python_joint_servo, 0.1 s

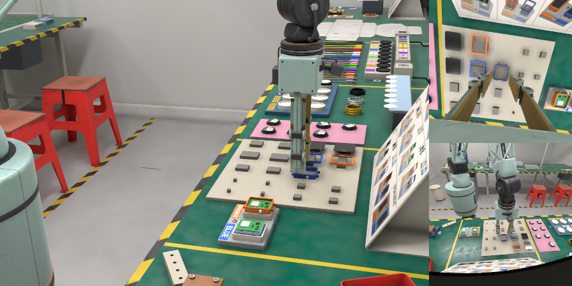R joints 56 41 115 0 24 33, 413 -578 852, 0 0 -100, -100 0 0, 56. Torso joints 113. Camera -788 -753 1371, 89 28 -37, 28 -96 -4
arm.servo_j([0.986, 0.716, 2.004, 0.000, 0.421, 0.584])
arm.gripper.move(0.056)
torso.move(0.113)

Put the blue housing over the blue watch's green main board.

arm.servo_j([0.986, 0.728, 2.007, 0.001, 0.406, 0.583])
